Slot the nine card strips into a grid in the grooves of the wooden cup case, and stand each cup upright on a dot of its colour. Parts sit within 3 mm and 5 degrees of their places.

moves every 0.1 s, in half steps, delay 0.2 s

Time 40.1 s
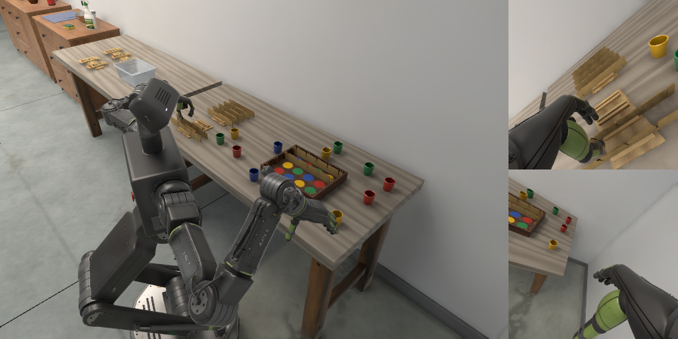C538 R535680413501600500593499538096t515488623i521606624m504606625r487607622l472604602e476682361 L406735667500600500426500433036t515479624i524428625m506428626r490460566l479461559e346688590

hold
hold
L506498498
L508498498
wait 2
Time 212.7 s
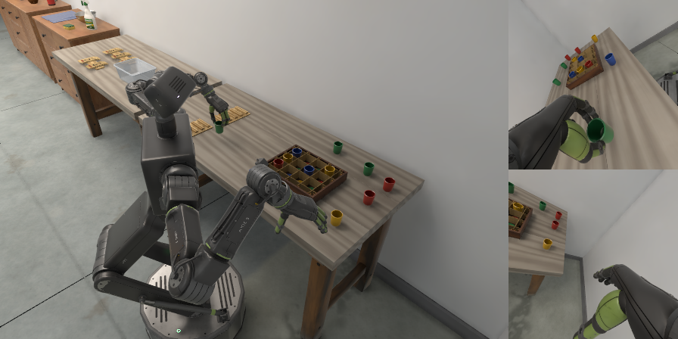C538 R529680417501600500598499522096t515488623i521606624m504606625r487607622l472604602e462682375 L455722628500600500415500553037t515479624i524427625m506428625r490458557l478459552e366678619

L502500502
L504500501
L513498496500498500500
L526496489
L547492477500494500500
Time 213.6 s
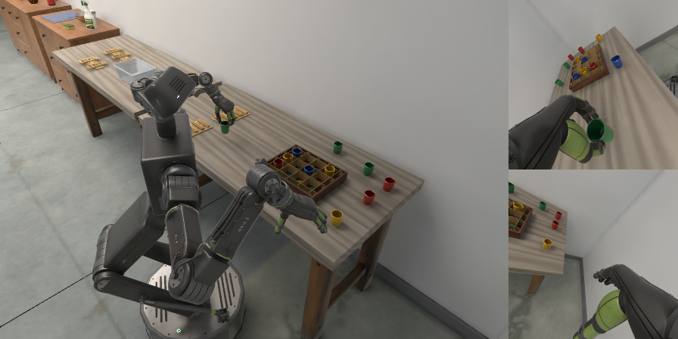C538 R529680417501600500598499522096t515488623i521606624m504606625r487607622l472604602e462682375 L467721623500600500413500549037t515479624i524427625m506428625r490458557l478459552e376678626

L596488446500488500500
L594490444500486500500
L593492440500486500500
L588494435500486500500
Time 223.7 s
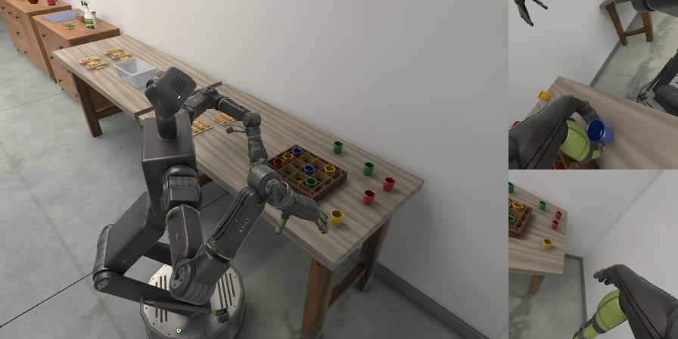C538 R529680417501600500598499522096t515488623i521606624m504606625r487607622l472604602e462682375 L498741555501600499477501597037t515481624i524428625m506429625r490460562l479460556e443692634

L500458500
L498440500
L498434500r500499498l500499499
L498438500
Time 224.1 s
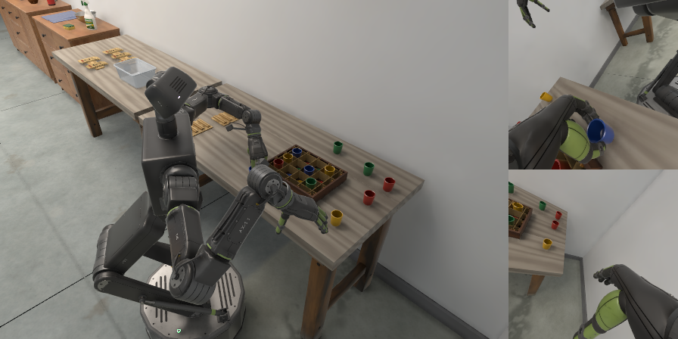C538 R529680417501600500598499522096t515488623i521606624m504606625r487607622l472604602e462682375 L498734555501600499477501597037t515481624i524428625m506429625r490460559l479460554e443689634

L498454500
L498470502r499498499l500499499
L500484502
hold
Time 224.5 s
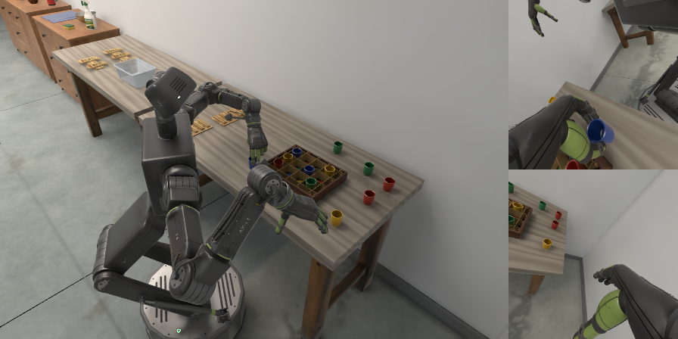C538 R529680417501600500598499522096t515488623i521606624m504606625r487607622l472604602e462682375 L498723555501600499477501597037t515481624i524428625m506429625r490459558l478459553e444686634

hold
hold
L508496501500504500500
L520492500500506500500e523492492
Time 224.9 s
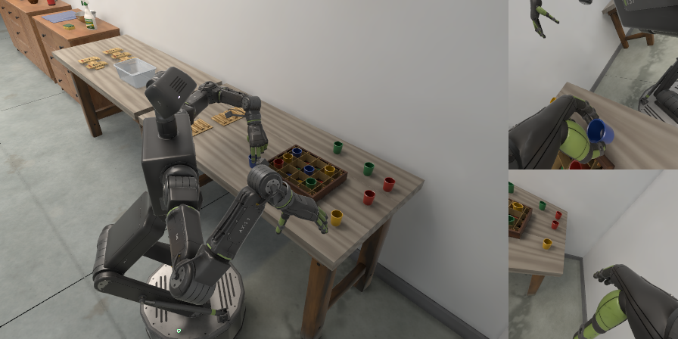C538 R529680417501600500598499522096t515488623i521606624m504606625r487607622l472604602e462682375 L498722555501600499477501597037t515481624i524428625m506429625r490458557l478459552e444686634

L541486503500512500500
L560484503500516500500
L578488502502520500500
L590496502502520500500
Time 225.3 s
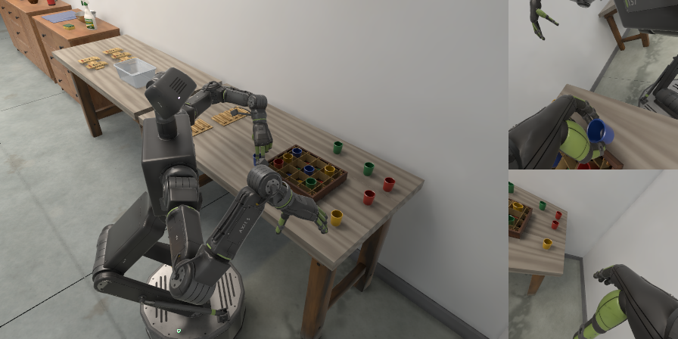C538 R529680417501600500598499522096t515488623i521606624m504606625r487607622l472604602e462682375 L506720555500600499486501599037t515481624i524428625m506429625r490458557l478459552e453685631

L596500503500518500500
L594504505500516500500e574498446
L580512504500512500500e560496450
L560518503500510498500
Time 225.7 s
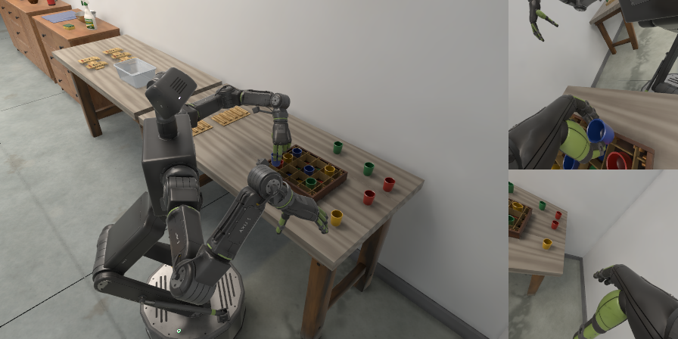C538 R529680417501600500598499522096t515488623i521606624m504606625r487607622l472604602e462682375 L527720555499600500500500600037t515481624i524428625m506429625r490458557l478459552e469686620

L533520504
L511518504
L500510502
hold
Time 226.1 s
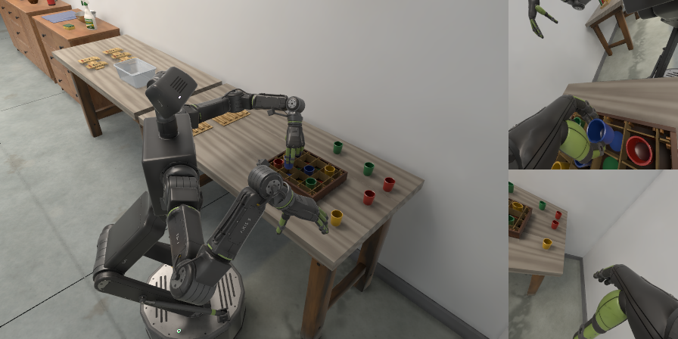C538 R529680417501600500598499522096t515488623i521606624m504606625r487607622l472604602e462682375 L536724555500600500505500600037t515481624i524428625m506429625r490458557l478459552e475687614

hold
L498498502t502492499
hold
L499506504502500500500
L499514504
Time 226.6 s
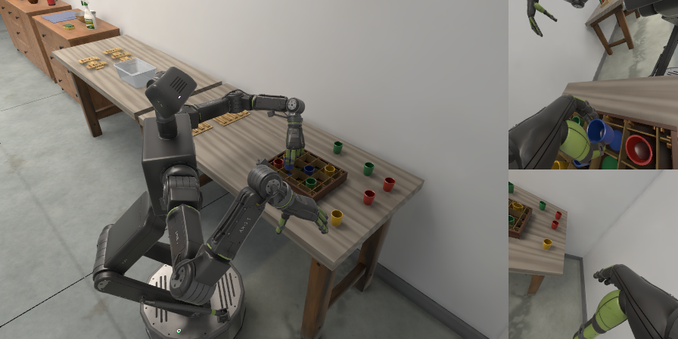C538 R529680417501600500598499522096t515488623i521606624m504606625r487607622l472604602e462682375 L536725555500600500504500600037t516481625i524428625m506429625r490458557l478459552e475687614

L499526504
L499534504
L499538504
L498536502
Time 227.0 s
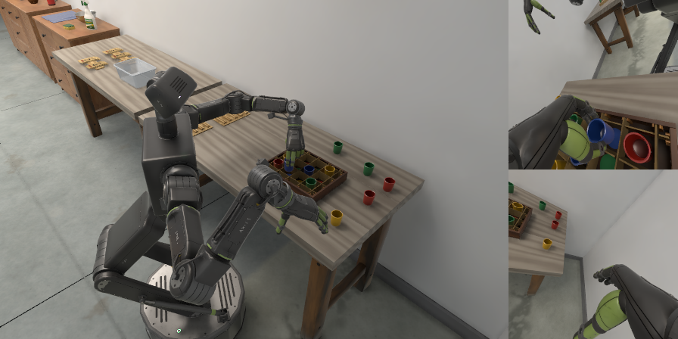C538 R529680417501600500598499522096t515488623i521606624m504606625r487607622l472604602e462682375 L536730556500600501504499600037t516481625i524428625m506429625r490458557l478459552e475690614

L498528502502500500500
L498518500
L498508500
hold
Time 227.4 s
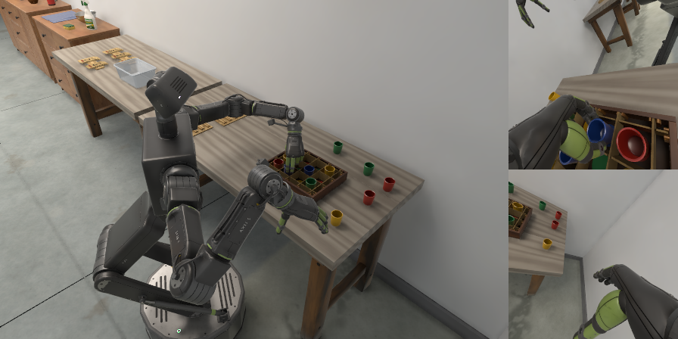C538 R529680417501600500598499522096t515488623i521606624m504606625r487607622l472604602e462682375 L537737557500600502504498600037t516481625i524428625m506429625r490458557l478459552e475693613

hold
Lt500492499i499505500m500502500
hold
L496496501
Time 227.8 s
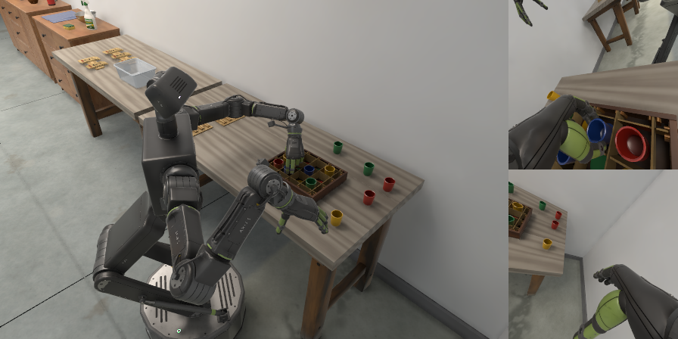C538 R529680417501600500598499522096t515488623i521606624m504606625r487607622l472604602e462682375 L537738556500600502504498600037t516481625i524428626m506429625r490458557l478459552e475693613

hold
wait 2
Lt500496499i499503499m500502499
L496498503500498500500t501500500i500501500m500501500
Lt500502500i500498500m500498500
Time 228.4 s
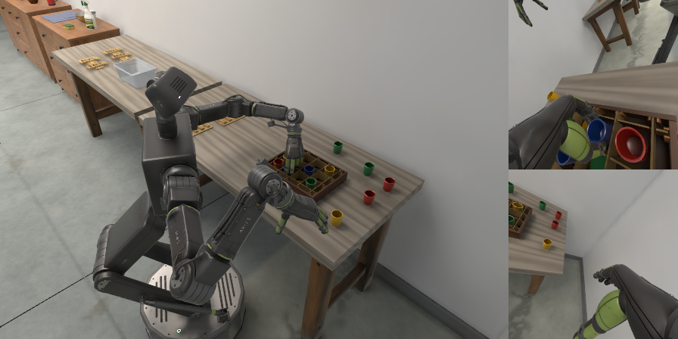C538 R529680417501600500598499522096t515488623i521606624m504606625r487607622l472604602e462682375 L536738556500600502504498600038t516481625i524428626m506429626r490458557l478459552e475693614

L498498500500498500500t500504500i500495500m500495500
Lt500510500i500487499m500488500r500500502l500500502
L498496500500498500500t499519500i500479499m500480500l500501504
L496488503t499514500i500481499r501503504
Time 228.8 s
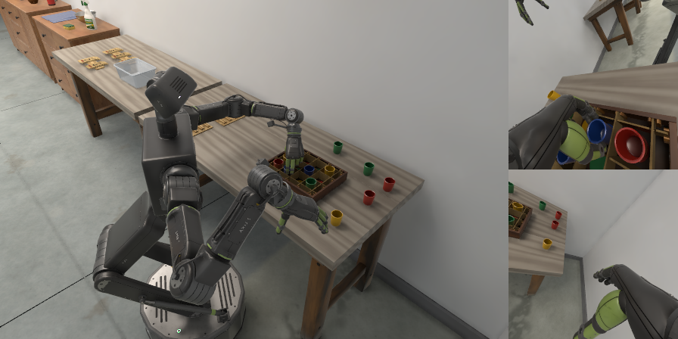C538 R529680417501600500598499522096t515488623i521606624m504606625r487607622l472604602e462682375 L536738556500600502503498600048t516486625i524423626m506423626r490458558l478459552e474693614

L496476503i500489499m500487499r500502504l501502504
L498452502t500501500i500499500m500497500r500502504e504474501
L498432500r500500502l501501503e506462501
L498424500498502500500r500500502
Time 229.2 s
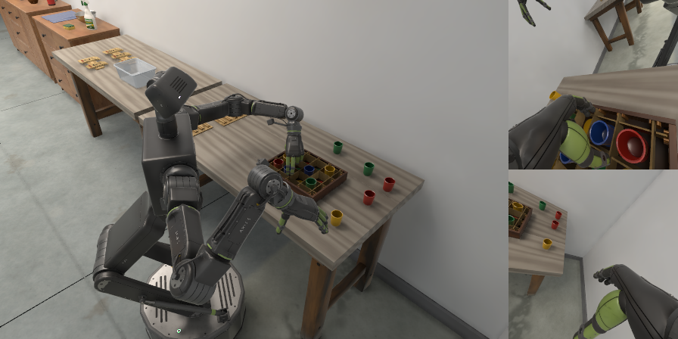C538 R529680417501600500598499522096t515488623i521606624m504606625r487607622l472604602e462682375 L536732557500600502502498600079t515500625i524405625m506406625r490460563l478461557e475690614

L496428503i500501500m500501500r500500502
L496446503500502500500r500500502
L498466500
L498484500500502500500
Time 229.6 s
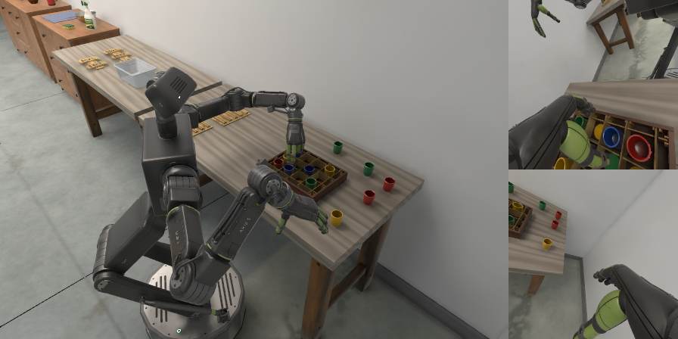C538 R529680417501600500598499522096t515488623i521606624m504606625r487607622l472604602e462682375 L536718557500600501503499600077t515499625i524407625m506407626r490460565l479461559e476684614

hold
hold
hold
B504494497
B511484492
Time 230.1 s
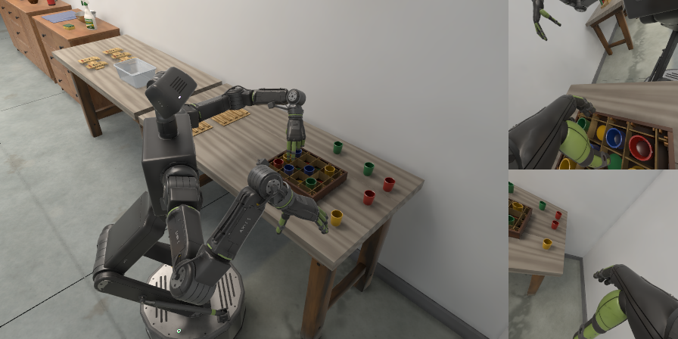C538 R529680417501600500598499522096t515488623i521606624m504606625r487607622l472604602e462682375 L536716557500600501504499600077t515499625i524407625m506407626r490460566l479461559e476683613

B518474487
B524464483
L507500493 B529456479
B533451477
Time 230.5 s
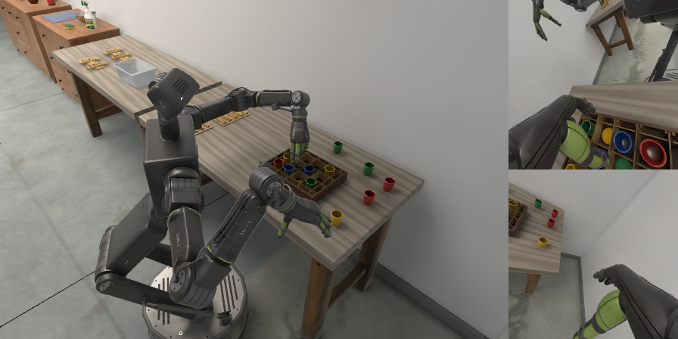C538 R533679408501600499598499519096t515488623i521606624m504606625r487607622l472604602e467682365 L544716547500600501507499600077t515499625i524407625m506407626r490460566l479461559e489683603

B534449475
B533449475
B532451476
B529456479
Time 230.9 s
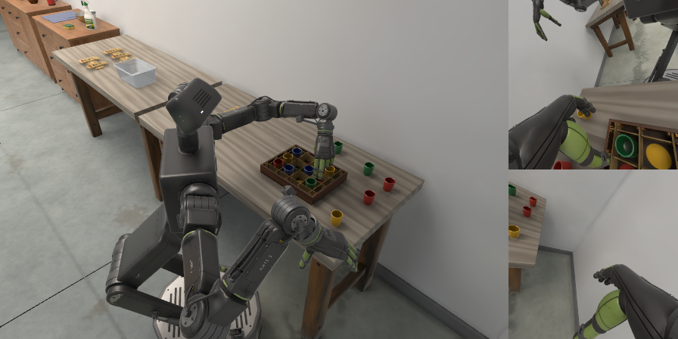C538 R546680381501600500599499512096t515488623i521606624m504606625r487607622l472604602e475682343 L566716519500600501514499599077t515499625i524407625m506407626r490460566l479461559e515683579

B524464483
B518473487
B511484492
B504494497
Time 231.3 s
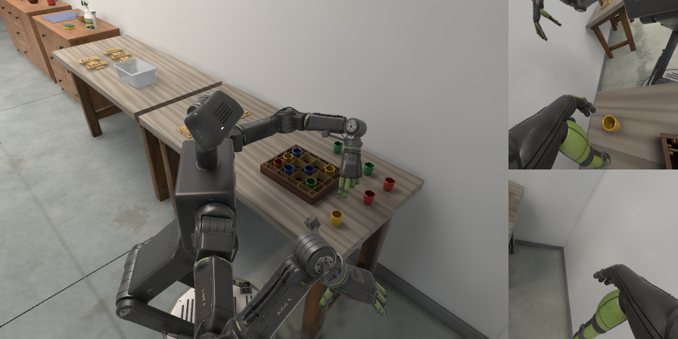C538 R554680358501600500600499506096t515488623i521606624m504606625r487607622l472604602e480682327 L583716494500600502520498598077t515499625i524407625m506407626r490460566l479461559e533683560

hold
hold
hold
hold
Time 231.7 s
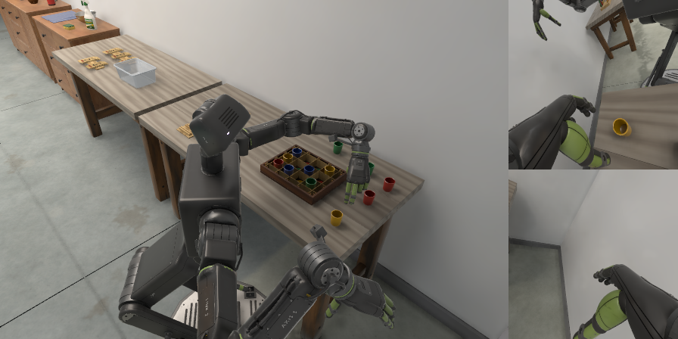C538 R553679356501600499600499505096t515488623i521606624m504606625r487607622l472604602e481682325 L584716492500600501521499598077t515499625i524407625m506407626r490460566l479461559e535683558

hold
hold
hold
R497496503
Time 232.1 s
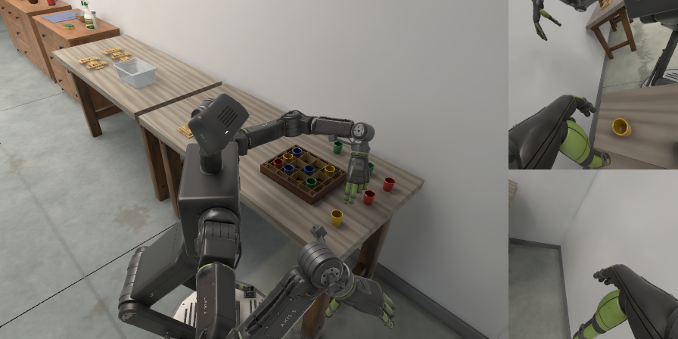C538 R554680355501600500600499505096t515488623i521606624m504606625r487607622l472604602e481682325 L585716491500600501521499598077t515499625i524407625m506407626r490460566l479461559e535683558

L499498509500496500500
L502500516500492500500
L505500530500484500500
L508498546500474500500
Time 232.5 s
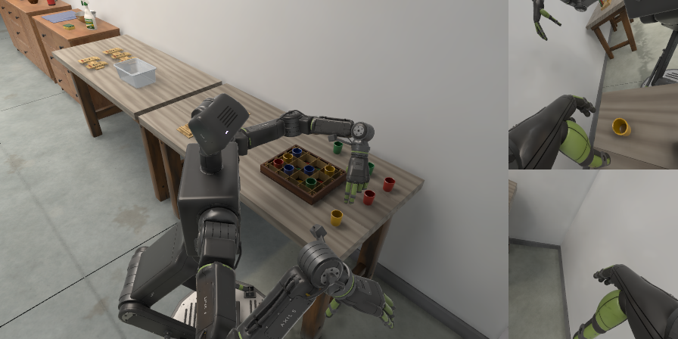C538 R554680355501600500600499505096t515488623i521606624m504606625r487607622l472604602e481682325 L585716492500600502519499598077t515499625i524407625m506407626r490460566l479461559e534683559

L510498558499468498500
L513500565499466498500
L512502568500464500500
L513502570500464500500
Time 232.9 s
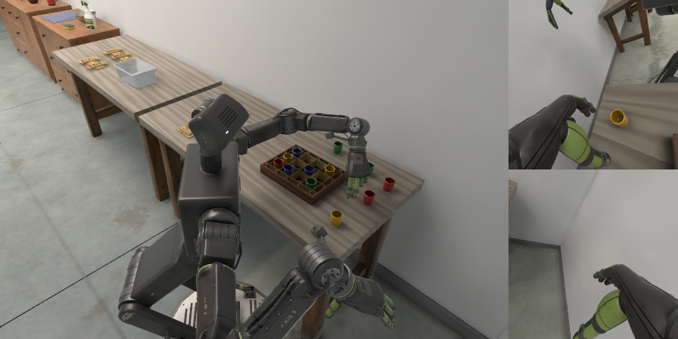C538 R554680355501600500600499505096t515488623i521606624m504606625r487607622l472604602e481682325 L587716503500600501499499600077t515499625i524407625m506407626r490460566l479461559e528684567

L513502570500464500500e464496535
L513502570500464500500e463492533
L511502572499464498500
L511502577499464498500
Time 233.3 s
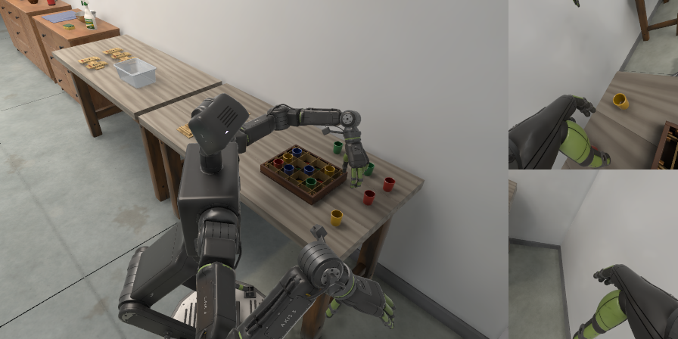C538 R554680355501600500600499505096t515488623i521606624m504606625r487607622l472604602e481682325 L591717518499600501472499596077t515499625i524407625m506407626r490460566l479461559e520683574

L510504579500464500500
L510506581500464500500
L509506584500464500500
L508506586500464500500
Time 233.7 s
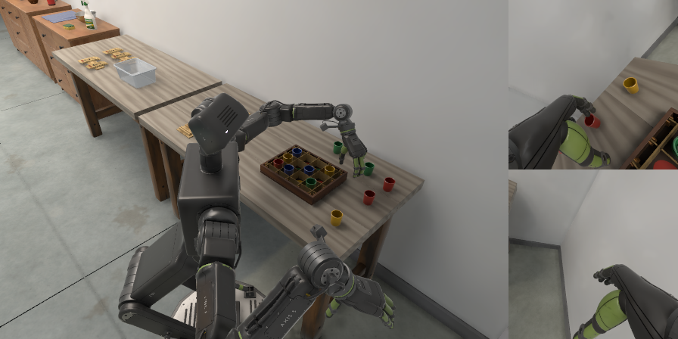C538 R554680355501600500600499505096t515488623i521606624m504606625r487607622l472604602e481682325 L594718534499600500447499585077t515499625i524407625m506407626r490460566l479461559e513683580

L507508589502464499500
L506510592501464497500e468496518
L503512595499464498500e472494517
L501512597500464500500e472498512
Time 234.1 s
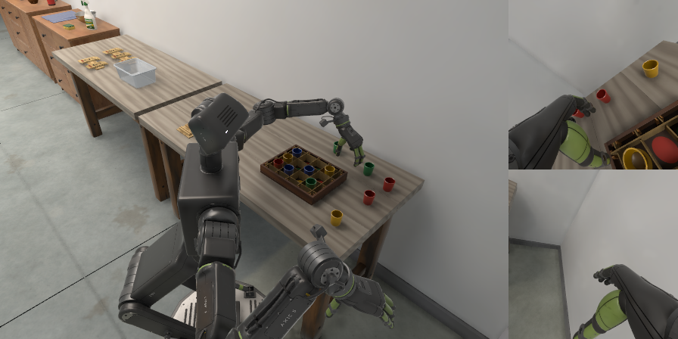C538 R554680355501600500600499505096t515488623i521606624m504606625r487607622l472604602e481682325 L596720554499600501425499567077t515499625i524407625m506407626r490460566l479461559e506683584

L500510600500464500500e480500509
L499512603500464500500e479502508
R498500501 L495514604500464500500e481500507
L493514605502466499500
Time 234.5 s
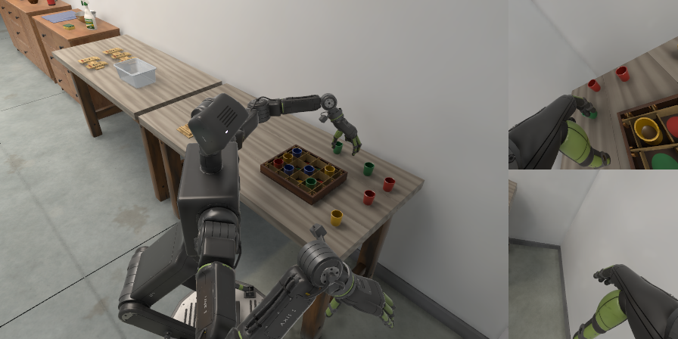C538 R554680355501600500600499505096t515488623i521606624m504606625r487607622l472604602e481682325 L597723576499600500410500544077t515499625i524407625m506407626r490460566l479461559e501683586

L491512603502466499500
L490514602500466500500
L492510588500470500500
L496510570502476499500
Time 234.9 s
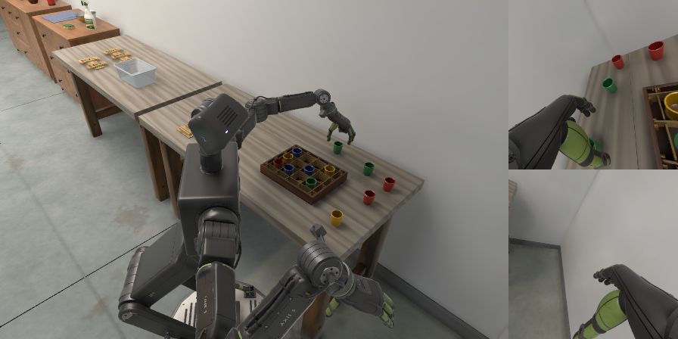C538 R554680355501600500600499505096t515488623i521606624m504606625r487607622l472604602e481682325 L595727599499600500402499518077t515499625i524407625m506407626r490460566l479461559e500684587

L497512544502486499500
L497516520
L498510507
hold
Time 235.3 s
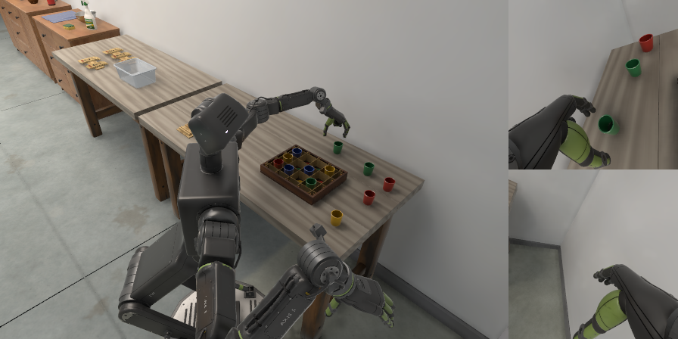C538 R554680355501600500600499505096t515488623i521606624m504606625r487607622l472604602e481682325 L594730612500600499400500504077t515499625i524407625m506407626r490460566l479461559e502685586

hold
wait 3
L499498496
L501496496
hold
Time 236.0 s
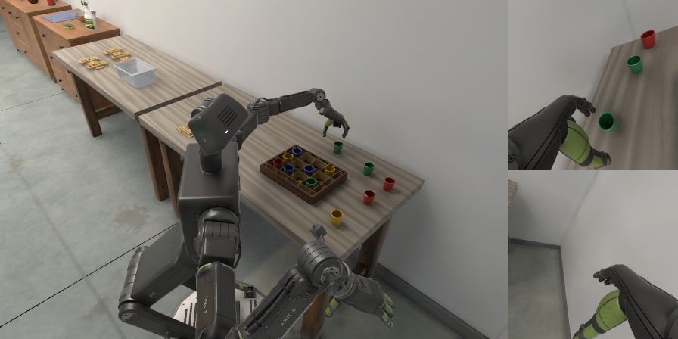C538 R554680355501600500600499505096t515488623i521606624m504606625r487607622l472604602e481682325 L594731612500600500400500504077t515499625i524407625m506407626r490460566l479461559e502685586

hold
hold
L508500493
L518502485499498498500
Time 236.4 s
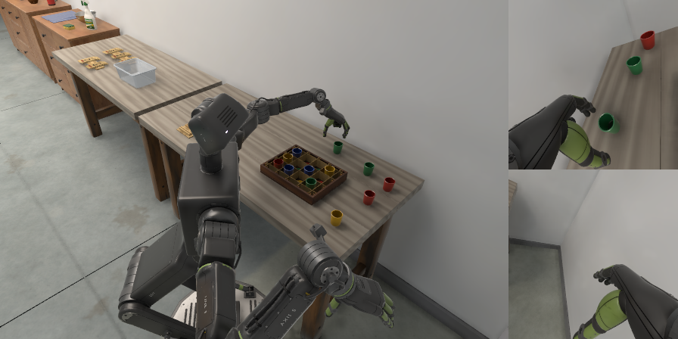C538 R554680355501600500600499505096t515488623i521606624m504606625r487607622l472604602e481682325 L595731612500600500400500504077t515499625i524407625m506407626r490460566l479461559e502685586

L523502481
L521502482
L511500490
L503498497
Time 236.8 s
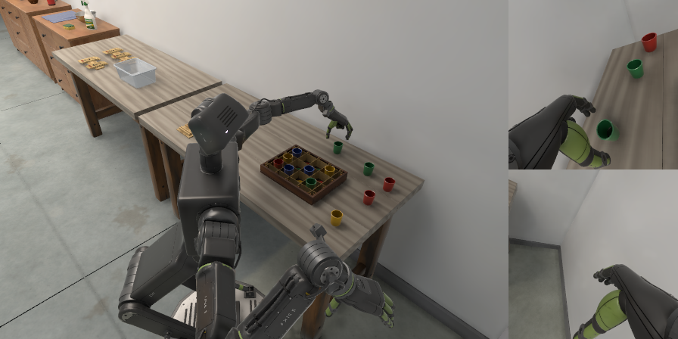C538 R554680355501600500600499505096t515488623i521606624m504606625r487607622l472604602e481682325 L599732609500600499400500503077t515499625i524407625m506407626r490460566l479461559e505685584

hold
hold
L497498499
hold
L498502501t500490500i500512500m500512500
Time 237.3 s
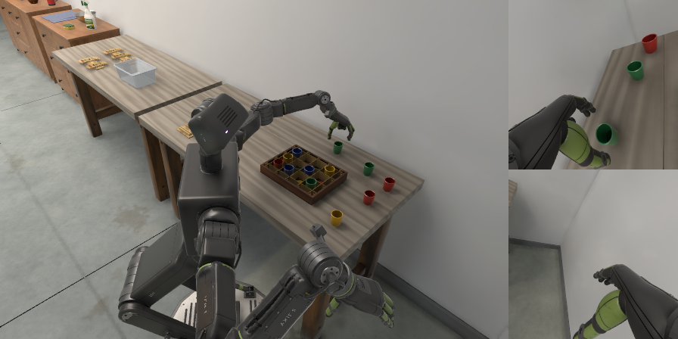C538 R554680355501600500600499505096t515488623i521606624m504606625r487607622l472604602e481682325 L600732608500600500400500503077t515499625i524407625m506407626r490460566l479461559e506685584

L498510501
L499522498502500499500t500491500i500512500m500512500
L499534498t500491500i500512500m500512500
L498536501t500491500i500511500m500511500
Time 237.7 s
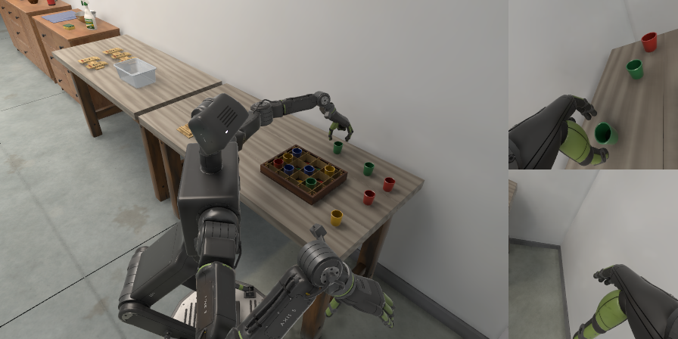C538 R554680355501600500600499505096t515488623i521606624m504606625r487607622l472604602e481682325 L600734608500600500400500503056t515490625i524419625m506419626r490460566l479461559e505686584

L500526500500502500500t500491500i500505500m500506500
L499514498t500499500
L497506499t500499499i500501500m500502499r500499499l500500499
Lt500497499i500503500m500503499r500500497l500500497
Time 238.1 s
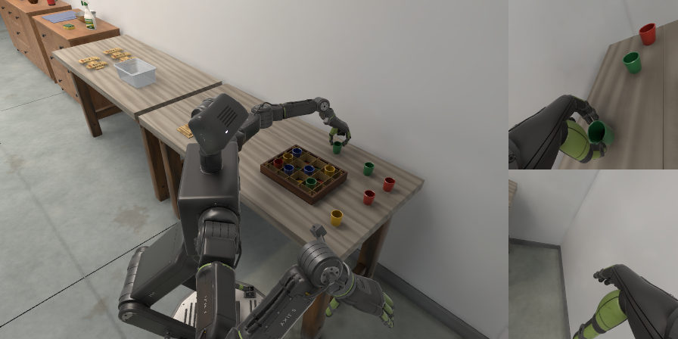C538 R554680355501600500600499505096t515488623i521606624m504606625r487607622l472604602e481682325 L600741608500600500400500504040t515483625i524428625m506428626r490460566l479461559e506689583

Lt500498499i500502499m500502499l501500497
Lt500496499i500504499m500504499r500500497
Lr500499498l500499498
Lt500495500r500499498
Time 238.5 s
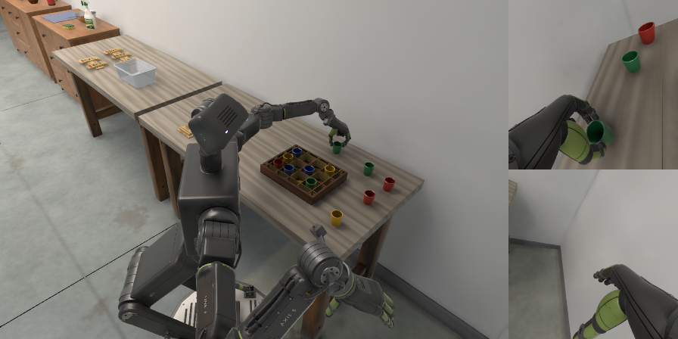C538 R554680355501600500600499505096t515488623i521606624m504606625r487607622l472604602e481682325 L600741608500600500400500504039t515483624i524430625m506429625r490460563l479461556e506689584

L498492501t500494500r500499498
L498484501m500503500l500499499
L500466500e501480502
L499448498r500499499
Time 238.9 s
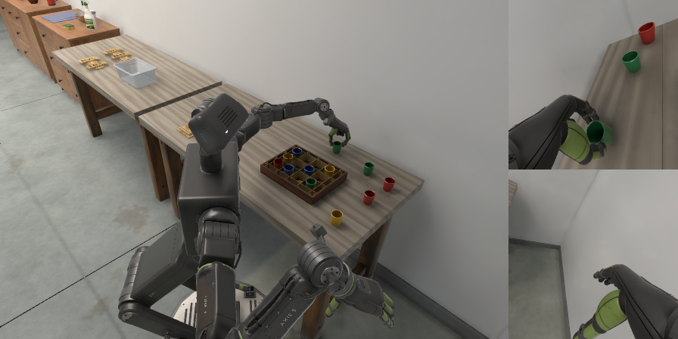C538 R554680355501600500600499505096t515488623i521606624m504606625r487607622l472604602e481682325 L600740608500600500400500504038t515483624i524431625m506430625r490459560l478460555e506689584

L497436499m500504499l501500499
L497432499
L497440499t501494499
L499460498t501493499i499503500r499500499l500500499
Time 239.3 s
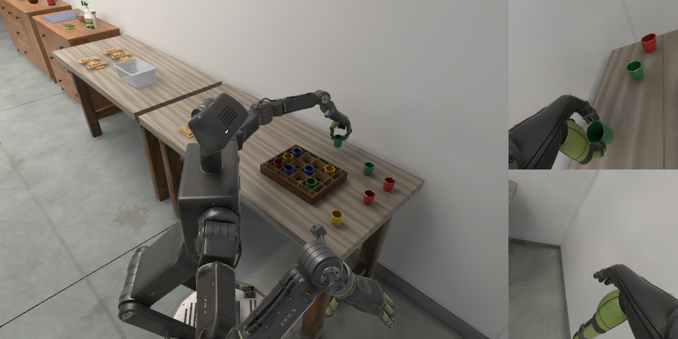C538 R554680355501600500600499505096t515488623i521606624m504606625r487607622l472604602e481682325 L600727608500600500400500504038t515483625i524430625m507430626r490458559l479459554e506683584

L500478500t501492499
Lt500493499r500500498
hold
hold
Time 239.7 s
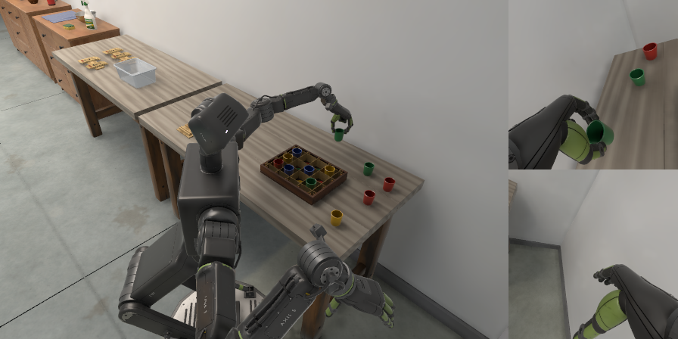C538 R554680355501600500600499505096t515488623i521606624m504606625r487607622l472604602e481682325 L600722608500600500400500504037t516483624i524430625m507430626r490458558l478459553e506681584

L489496493
L477494485
L459490470
L442488457
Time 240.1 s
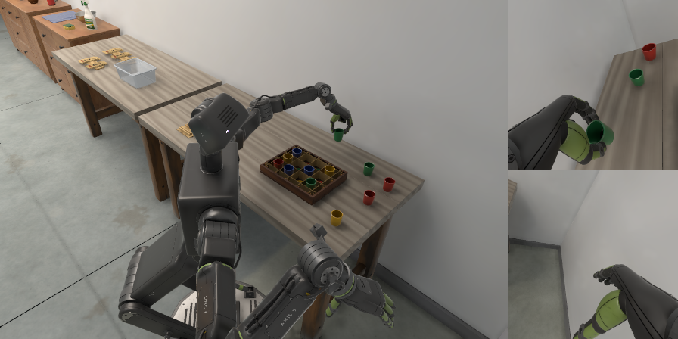C538 R554680355501600500600499505096t515488623i521606624m504606625r487607622l472604602e481682325 L598722607500600501400500504037t515483624i524430625m507430626r490458558l479459553e503681586

L425488446
L419488440
L415488437
L415490437
